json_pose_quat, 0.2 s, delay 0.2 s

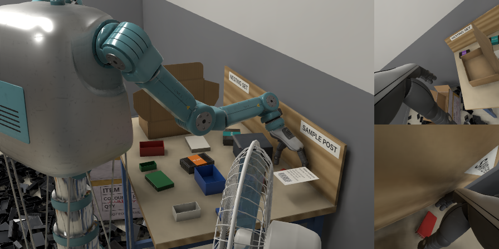R 487 -511 35, 0 0 -100, -16 -99 0, 84, tips 15 -3 124, 21 96 126, 4 96 125. L 383 273 373, 0 0 -100, -99 14 0, 96, tips 15 12 123, 21 -106 124, 4 -106 125. Base. Camera -679 -951 713, 74 54 -40, 59 -81 0
{"right": {"position": [0.487, -0.511, 0.035], "rotation": [0.001, 0.997, -0.080, 0.000], "gripper": 0.084, "thumb": [0.015, -0.003, 0.124], "index": [0.021, 0.096, 0.126], "middle": [0.004, 0.096, 0.125]}, "left": {"position": [0.383, 0.273, 0.373], "rotation": [0.001, 0.656, -0.755, 0.000], "gripper": 0.096, "thumb": [0.015, 0.012, 0.123], "index": [0.021, -0.106, 0.124], "middle": [0.004, -0.106, 0.125]}, "base": [0.000, 0.000, 0.000]}

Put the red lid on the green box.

{"right": {"position": [0.486, -0.509, 0.021], "rotation": [0.001, 0.997, -0.080, 0.001], "gripper": 0.071, "thumb": [0.015, 0.006, 0.124], "index": [0.021, 0.089, 0.126], "middle": [0.004, 0.088, 0.125]}, "base": [0.000, 0.000, 0.001]}
